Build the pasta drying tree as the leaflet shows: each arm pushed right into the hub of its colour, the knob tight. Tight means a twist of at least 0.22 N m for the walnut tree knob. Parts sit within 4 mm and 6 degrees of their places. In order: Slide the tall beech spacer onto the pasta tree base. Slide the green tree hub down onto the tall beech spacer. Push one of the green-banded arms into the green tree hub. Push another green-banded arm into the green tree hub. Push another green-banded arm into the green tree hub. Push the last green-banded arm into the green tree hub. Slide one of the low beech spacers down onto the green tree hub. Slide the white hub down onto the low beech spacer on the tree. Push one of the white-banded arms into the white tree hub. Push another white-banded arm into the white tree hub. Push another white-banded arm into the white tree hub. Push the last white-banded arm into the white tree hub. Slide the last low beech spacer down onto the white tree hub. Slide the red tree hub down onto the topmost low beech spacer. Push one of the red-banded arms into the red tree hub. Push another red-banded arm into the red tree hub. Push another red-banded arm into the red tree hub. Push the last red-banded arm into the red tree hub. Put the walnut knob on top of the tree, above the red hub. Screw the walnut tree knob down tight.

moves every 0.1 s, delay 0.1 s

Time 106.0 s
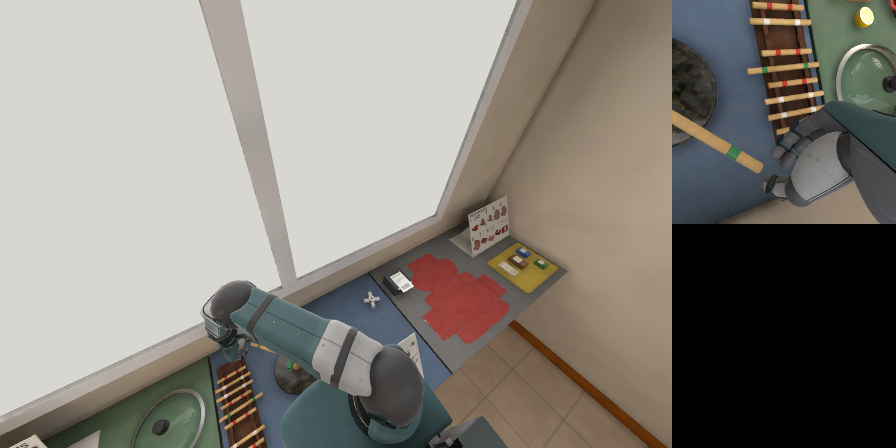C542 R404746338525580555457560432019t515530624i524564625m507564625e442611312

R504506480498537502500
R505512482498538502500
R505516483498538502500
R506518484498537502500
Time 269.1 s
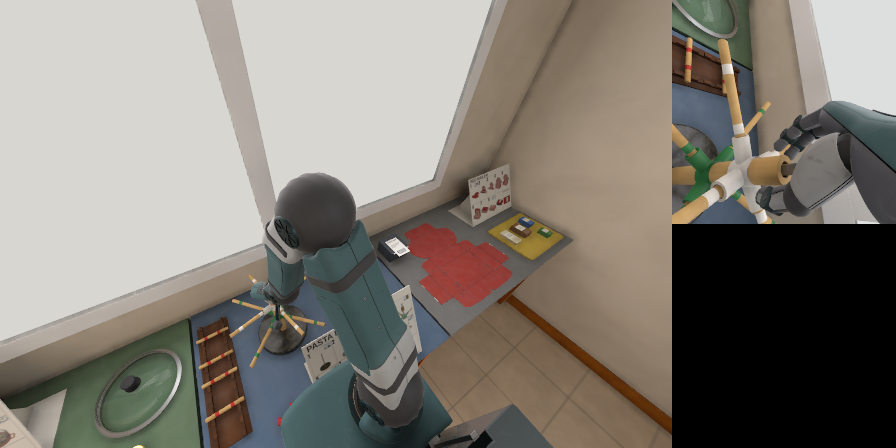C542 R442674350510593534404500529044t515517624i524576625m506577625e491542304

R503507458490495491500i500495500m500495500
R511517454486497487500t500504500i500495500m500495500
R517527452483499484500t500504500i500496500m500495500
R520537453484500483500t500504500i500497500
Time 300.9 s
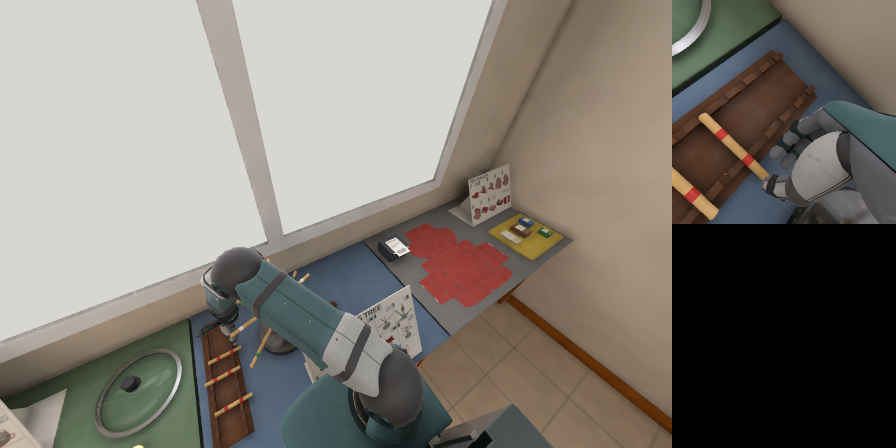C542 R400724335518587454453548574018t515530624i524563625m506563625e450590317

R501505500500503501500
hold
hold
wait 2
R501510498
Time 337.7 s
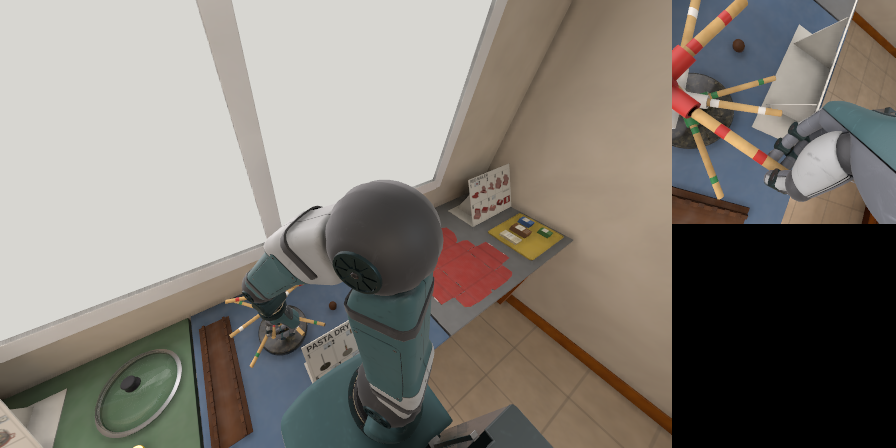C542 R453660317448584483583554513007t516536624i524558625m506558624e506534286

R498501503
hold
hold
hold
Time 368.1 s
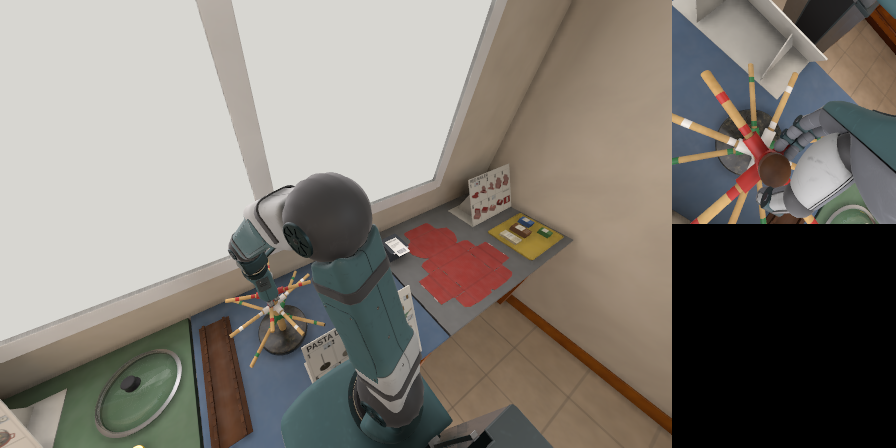C542 R443656351469580551541560432044t515518624i524576625m506577625e494539299

R501500500500494500500i500496500m500495500
Rt500503500i500496500m500495500
Rt500503500i500496500m500501500
Ri500501500m500501499
R499500501t500501500i499500500m500497499
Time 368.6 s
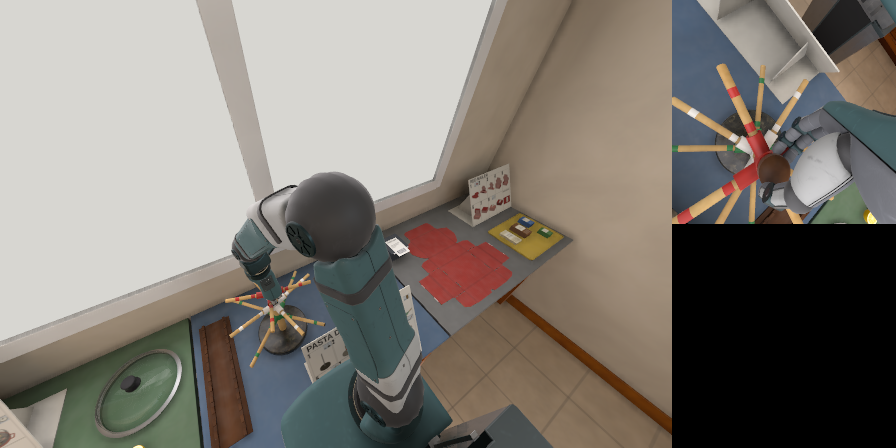C542 R443656351464580548548560436034t515523624i524571625m506572626e495539299

Rt500504499i499497499m500495499
R500500500500501500500t500505499i499495499m500495499
R499500500500509500500t500505499m500495499
R497500499500519500500
R495500499500533500500t501506499
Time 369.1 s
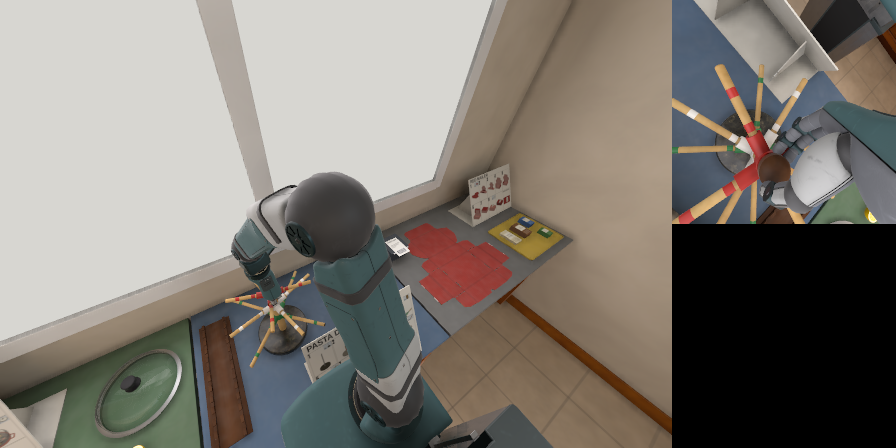C542 R443656351468580551542560432032t514524624i523571625m506571625e494539299

R494500499500545500500t502507499i500496500m500495499
R494500500500552500500t502507499
R493500501500553500500t502507499i500495499
R493501502500555500500t502508499i499494499m500494499
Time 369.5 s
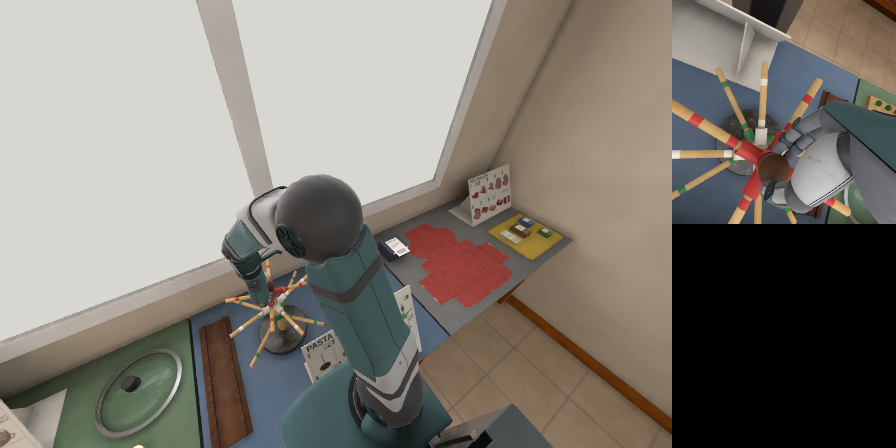C542 R442656351505580560494560420030t514525624i524570625m507570625e490541301

R494501504500556500500
R495500505500557500500
R496501506500557500500
R497501507500558500500
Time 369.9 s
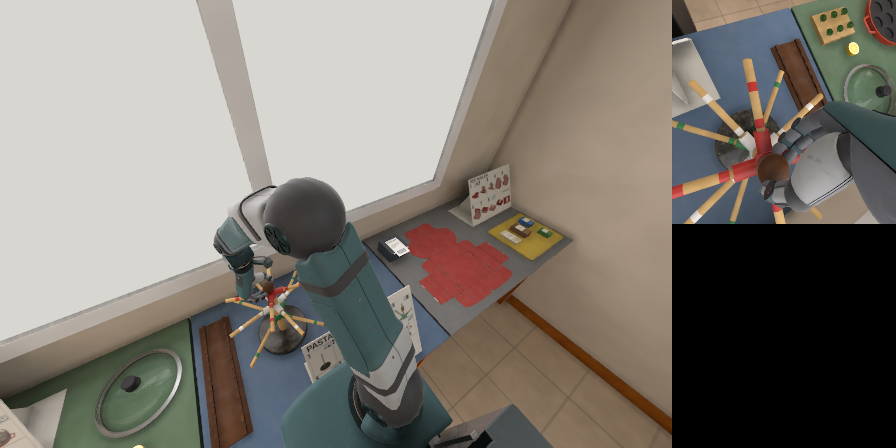C542 R441656352542580543445560442030t515525624i524570625m507570625e487543304

R499501508500559500500
R500500508501560500500
R502500508501560500500
R504501508500560500500
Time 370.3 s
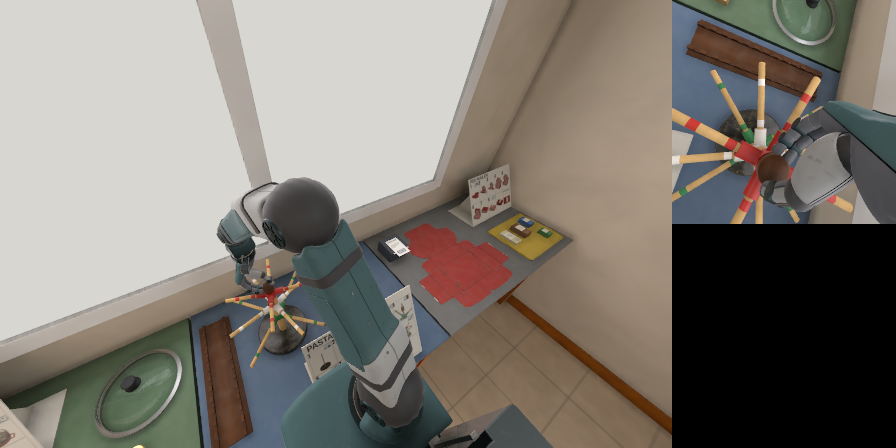C542 R441656353560580491421561511030t514525624i524569625m507569625e486546309

R505501507500560500500
R506500505500559500500
R507500504501559500500
R507500502501559500500
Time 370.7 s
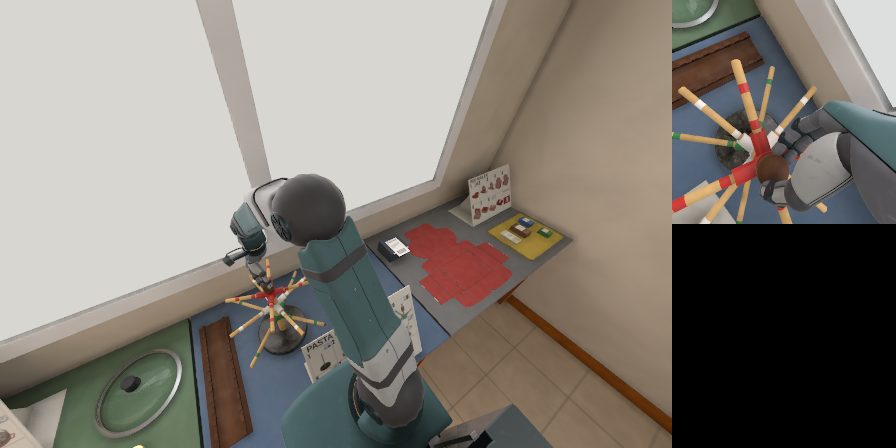C542 R441656354533580449456561566030t514525624i524569625m507569625e489545310

R508501501500558500500t503509498m499495498
R507501499500557500500
R507500498500556500500
R506500497500555500500
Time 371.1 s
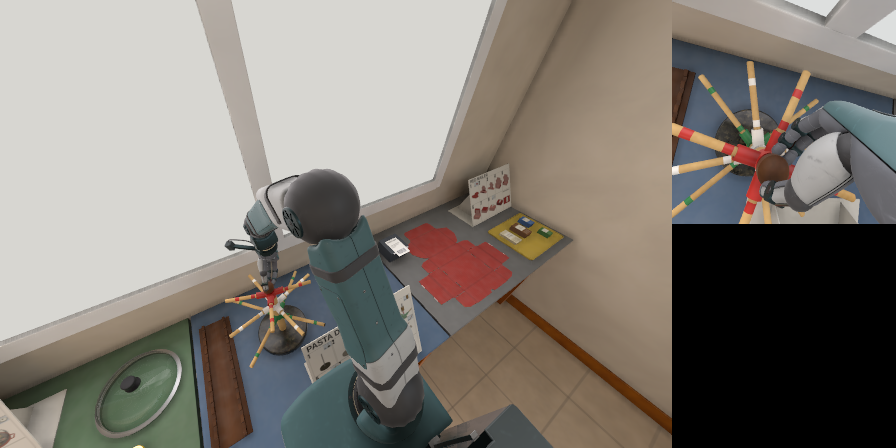C542 R442657354491580440512560579029t514525624i524569625m506569625e493543309

R505501496500554500500
R504501495500553500500
R503500494500552500500
R501500494500552500500
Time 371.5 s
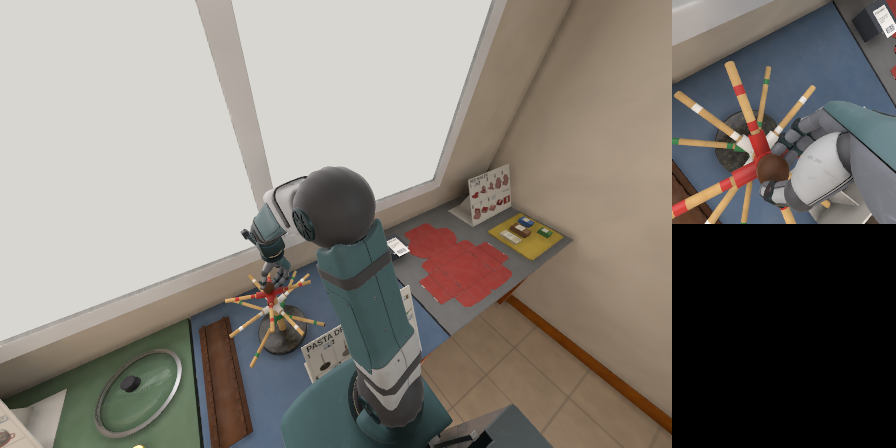C542 R443657353449580468568560542029t514525624i524569625m506568625e497539303

R500501494499551500500
R499501494499550500500t503508498i500497499m500497500
R498501494500548500500t503506499i500498499m500499500
R497501495500541500500
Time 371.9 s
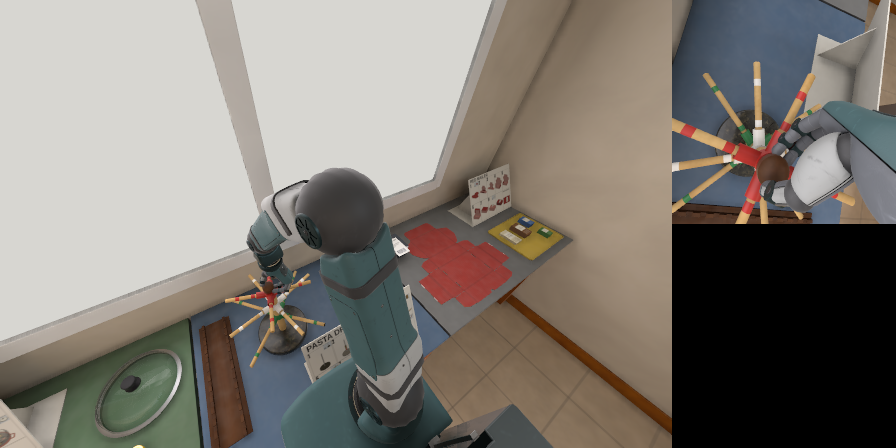C542 R444657352441580510579560487029t515525624i524569625m506568625e498538300

R497501497499531500500t502504500
R498501499499517499500t500502500i500499500m500499500
Rt500499500i500501500m500501500
Rt500497499i500503500m500503500
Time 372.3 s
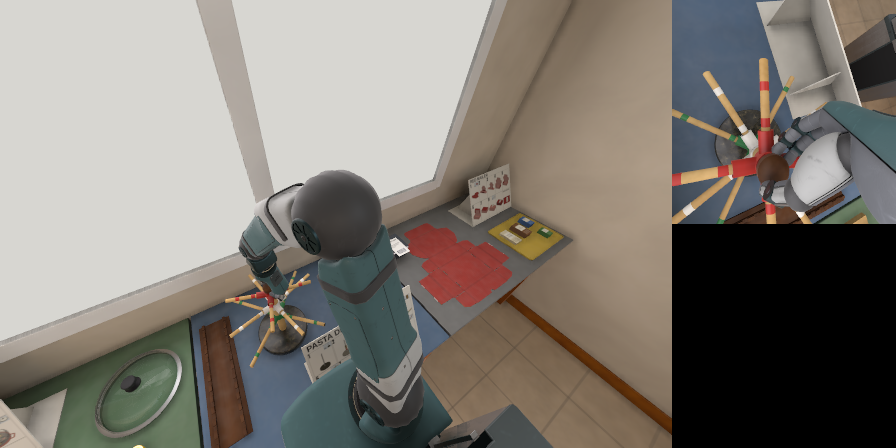C542 R443657352449580531568560458030t514524624i524569625m506569625e497538299

Rt500495500i500505500m500505500
Rt501494500i500506500m500507500
hold
Rm501502500
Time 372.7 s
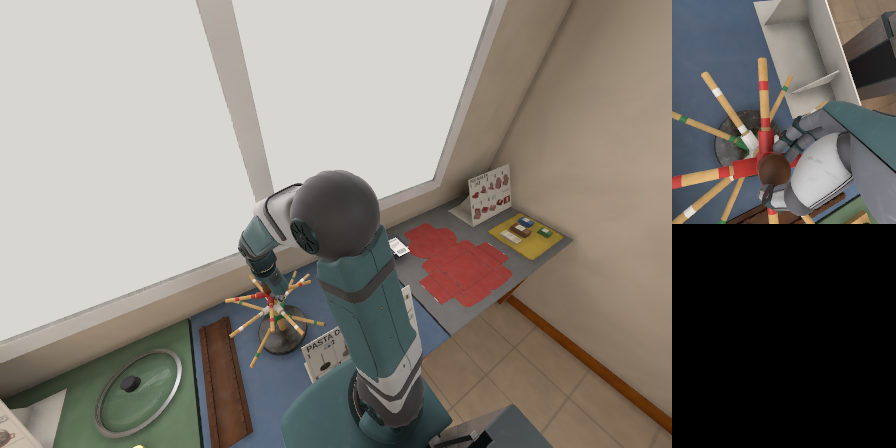C542 R443657352449580531569560458042t515519624i524575625m506575625e497538299

hold
hold
R500498501500491501500
R501497503501481501500
R502498505500468500500
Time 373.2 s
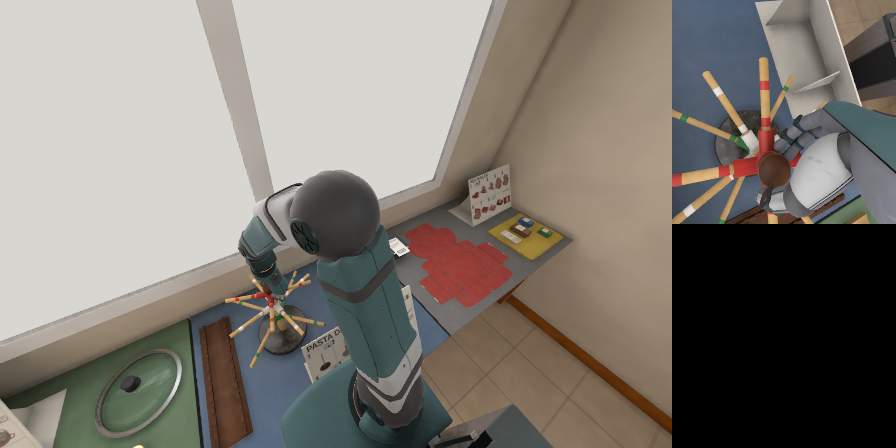C542 R443656352446580527572560465044t515517624i524576625m507576625e497538299

R501500506500457500500
R500500506500451500500
R499500506500450500500
R498500506500450500500
